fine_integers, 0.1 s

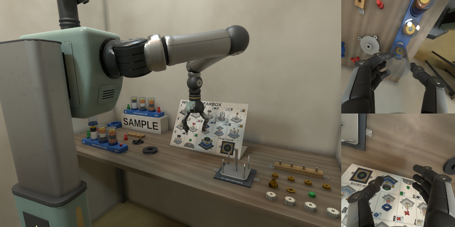R 460 -324 983, 0 -1 -100, -20 98 -1, 66, tips 0 -43 145, 23 41 146, 0 42 146, -23 41 146. L 445 344 1055, 2 1 -100, -98 -18 -2, 48, tips 0 34 144, 23 -23 146, 0 -32 147, -23 -24 146. Base. Camera -486 -589 1291, 90 38 -22, 38 -92 -3
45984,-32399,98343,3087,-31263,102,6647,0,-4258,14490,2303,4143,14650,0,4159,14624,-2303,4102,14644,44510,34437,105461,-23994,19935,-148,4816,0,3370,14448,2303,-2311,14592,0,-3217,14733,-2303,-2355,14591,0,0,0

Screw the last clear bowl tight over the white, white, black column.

45948,-32403,98356,3088,-31259,96,6623,0,-4302,14469,2303,4185,14648,0,4210,14626,-2303,4170,14643,44323,34437,104888,-24001,19938,-159,3297,0,834,13728,2303,-1314,14294,0,-931,14134,-2303,-1269,14296,7,-9,-4
